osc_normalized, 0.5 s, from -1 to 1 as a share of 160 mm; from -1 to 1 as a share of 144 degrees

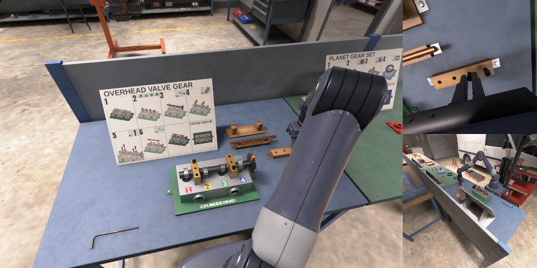R 465 -349 51, 1 -1 -100, 0 -100 1, 12. Base. Head -11 46. Camera 20 136 666, 68 -14 -72, -20 -98 0

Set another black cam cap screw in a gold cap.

[-0.003, 0.004, 0.138, 0.000, 0.000, 0.000, 1.00, 0.000, 0.000, 0.000, 0.000, 0.000]
